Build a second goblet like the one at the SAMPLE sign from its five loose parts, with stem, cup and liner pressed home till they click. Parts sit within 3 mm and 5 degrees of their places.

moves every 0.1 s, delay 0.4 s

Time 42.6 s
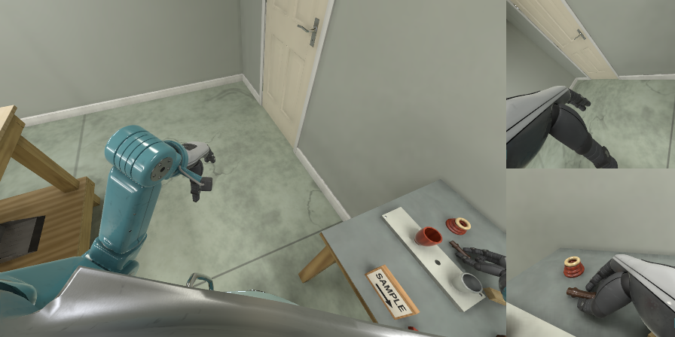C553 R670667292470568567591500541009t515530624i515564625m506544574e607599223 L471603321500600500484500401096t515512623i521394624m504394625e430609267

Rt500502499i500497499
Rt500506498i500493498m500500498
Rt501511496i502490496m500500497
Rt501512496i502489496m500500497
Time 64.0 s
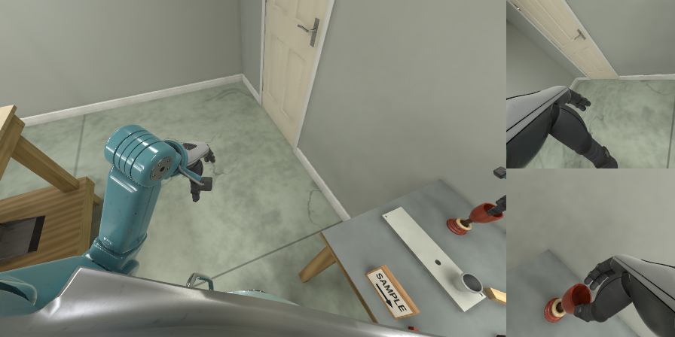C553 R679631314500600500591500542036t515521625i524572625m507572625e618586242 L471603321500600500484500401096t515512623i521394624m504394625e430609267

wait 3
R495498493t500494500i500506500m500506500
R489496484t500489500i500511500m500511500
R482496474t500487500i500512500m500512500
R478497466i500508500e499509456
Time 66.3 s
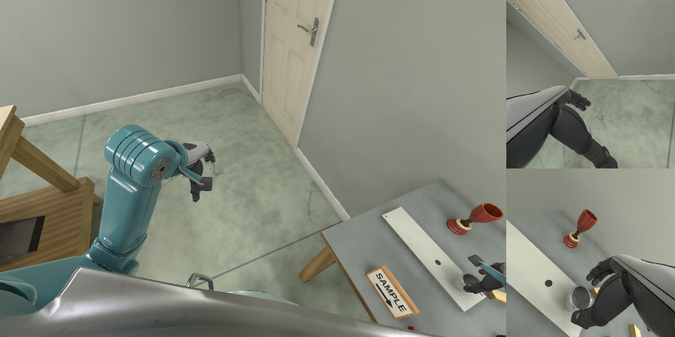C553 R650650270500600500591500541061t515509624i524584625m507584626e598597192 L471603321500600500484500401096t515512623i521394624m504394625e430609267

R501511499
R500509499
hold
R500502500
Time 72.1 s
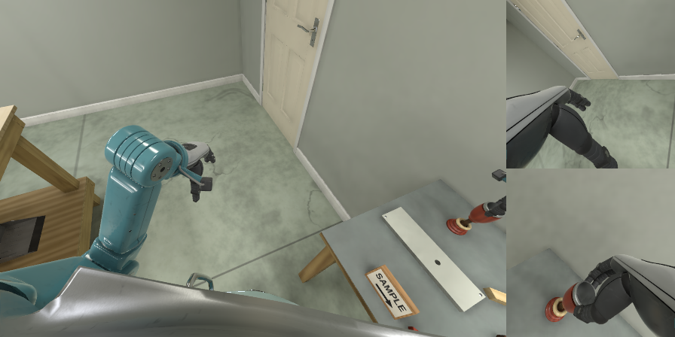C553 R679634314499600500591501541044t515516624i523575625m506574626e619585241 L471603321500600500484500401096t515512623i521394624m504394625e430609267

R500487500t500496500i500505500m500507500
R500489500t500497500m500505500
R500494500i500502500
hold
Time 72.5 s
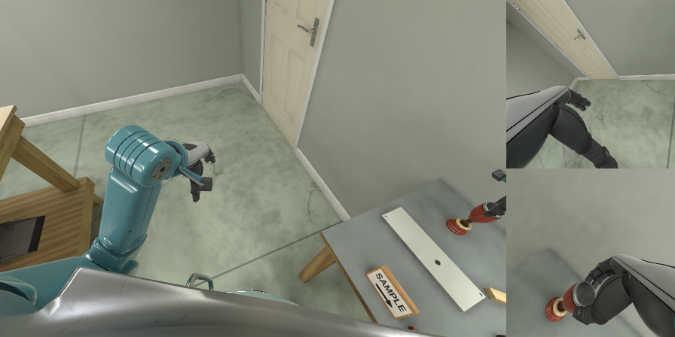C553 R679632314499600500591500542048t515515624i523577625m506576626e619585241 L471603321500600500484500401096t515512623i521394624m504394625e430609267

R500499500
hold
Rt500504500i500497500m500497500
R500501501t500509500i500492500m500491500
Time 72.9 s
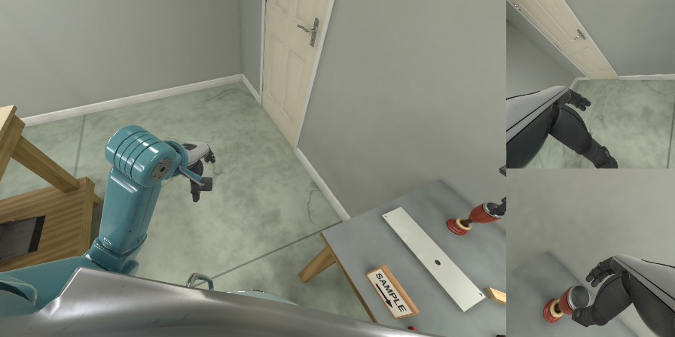C553 R679629314499600500591501541055t515512624i523581625m506582626e620584240 L471603321500600500484500401096t515512623i521394624m504394625e430609267

R499502501500500499500t500505500i500495500m500494500
Rt500509499i500496500m500496499
Rt500501500m500497500
R500501500t500503500i500495500m500495500
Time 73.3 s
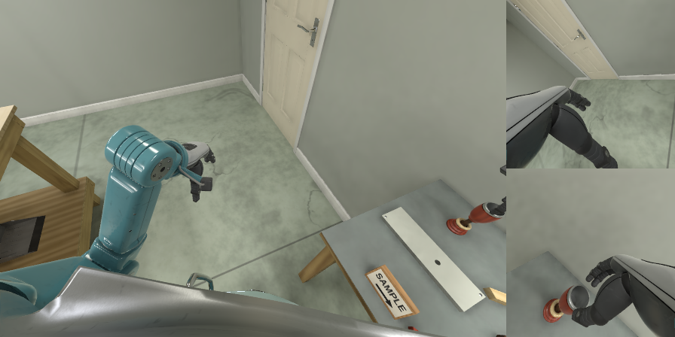C553 R679629314499600500591501541052t515513625i523580625m506580626e620584241 L471603321500600500484500401096t515512623i521394624m504394625e430609267

R500502500t500503500i500495500
Rt500504500
R500502500t500511498i500495499m500494498
R500505500t500501500i500499500m500499500
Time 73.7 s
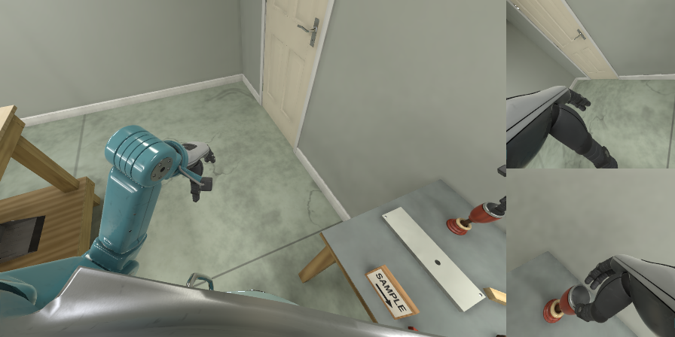C553 R679629314500600500591500541039t516520624i523574625m506573625e619584240 L471603321500600500484500401096t515512623i521394624m504394625e430609267

R500508500t500504499i500497499m500498499
R500509500t499496501i500501501m500502501
R499513500m500502501
R499516500t499496501i501503501m500503501
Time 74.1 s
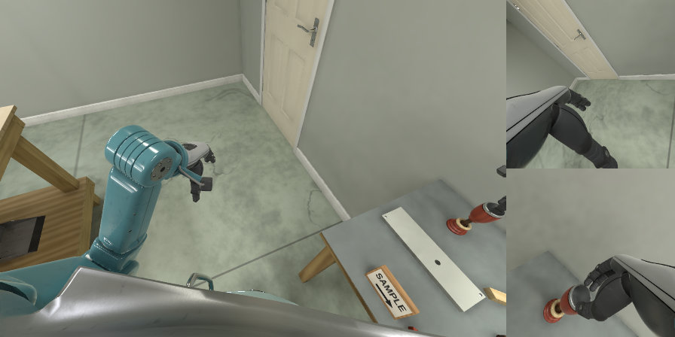C553 R679630314500600500591500541026t516527624i523568625m506567625e619585241 L471603321500600500484500401096t515512623i521394624m504394625e430609267

R499519499
R499519498t500496501m500504501
R499517498t500496502i500500499
R500507498i500499500
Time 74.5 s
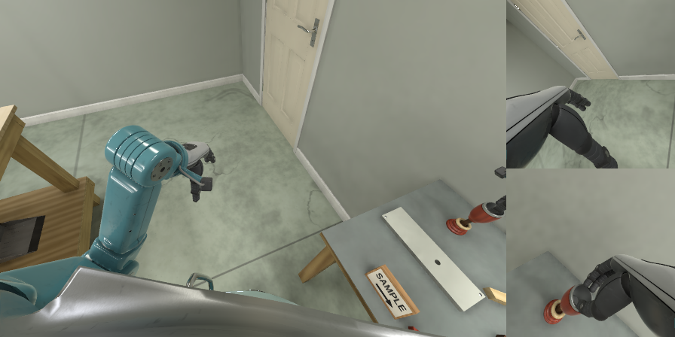C552 R680631315501600501591499541026t515527624i523567625m506567625e619585242 L472603321500600500484500401096t515512623i521394624m504394625e431609267

R500497499m501505502
R500495499t500495501m501505502
Rm500501500
R499498499t500501499m500498499
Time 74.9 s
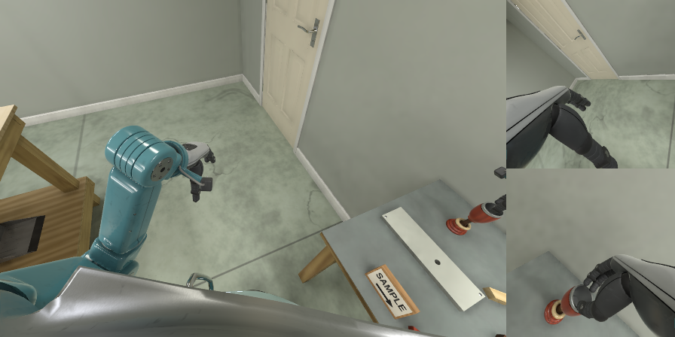C552 R680631315500600501591500542028t515526624i524570625m506567624e620585242 L472603321500600500484500401096t515512623i521394624m504394625e431609267

hold
R500499501t500500499i500502500m500500499
R500491500t500494500i500508500m500507500
R498481499t500488500i500513500m500512500
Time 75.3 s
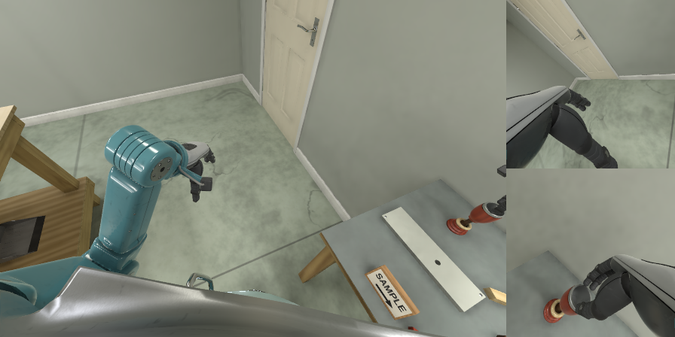C553 R679629314500600500591500541034t515521625i524569626m507572626e619585241 L471603321500600500484500401096t515512623i521394624m504394625e430609267

R490474496t500484500i500516500m500516500
R482473493t500487500i500513500m500513500
R482478491
R485485492
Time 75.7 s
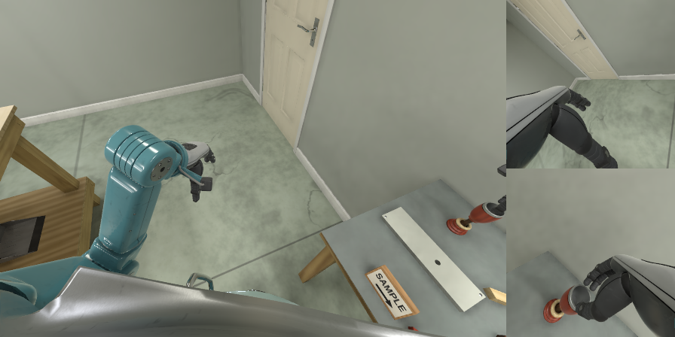C553 R679626314500600500591500541044t515518625i524577626m507577625e620584240 L471603321500600500484500401096t515512623i521394624m504394625e430609267

R492493496
hold
hold
R500500500
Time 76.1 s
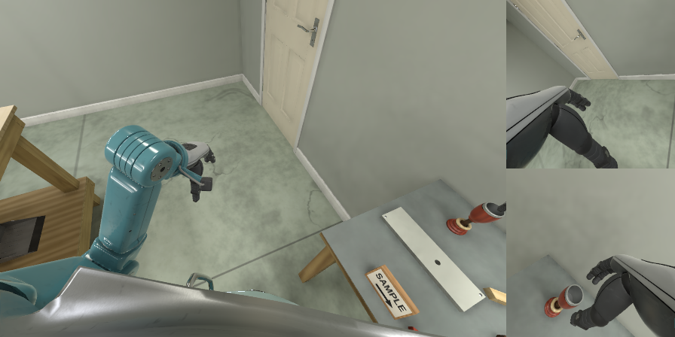C553 R672617311501600500591499542069t515505625i524589626m507589625e621584234 L471603321500600500484500401096t515512623i521394624m504394625e430609267

hold
hold
hold
hold
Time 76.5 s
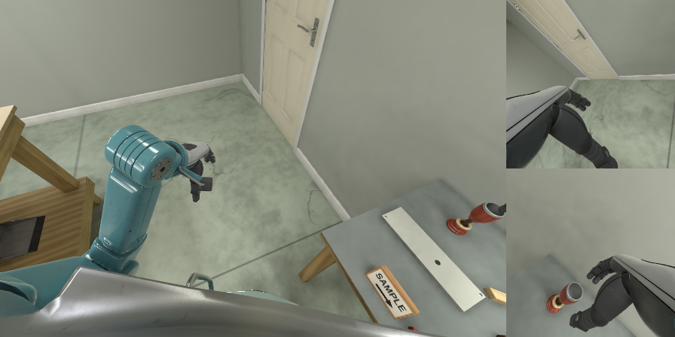C553 R671616310500600500591500541070t515505625i524589626m507590625e621584234 L471603321500600500484500401096t515512623i521394624m504394625e430609267

hold
hold
hold
hold
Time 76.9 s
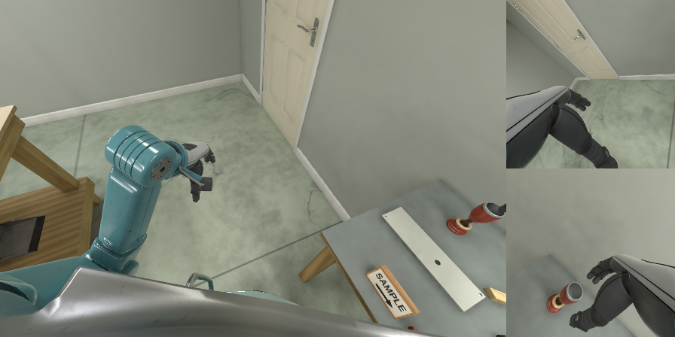C553 R671616310500600500591500541070t515505625i524589626m507590625e621584234 L471603321500600500484500401096t515512623i521394624m504394625e430609267

hold
hold
hold
hold
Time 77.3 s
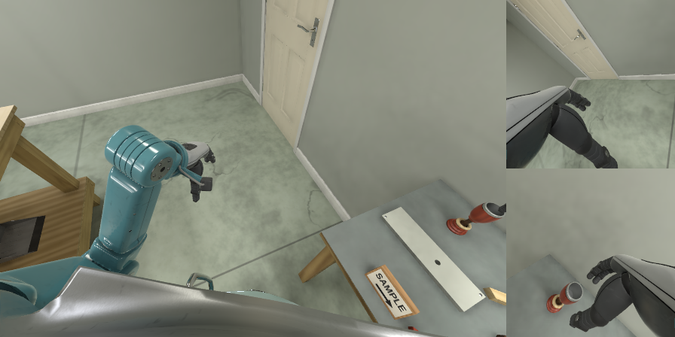C553 R671616310500600500591500541070t515505625i524589626m507590625e621584234 L471603321500600500484500401096t515512623i521394624m504394625e430609267

done
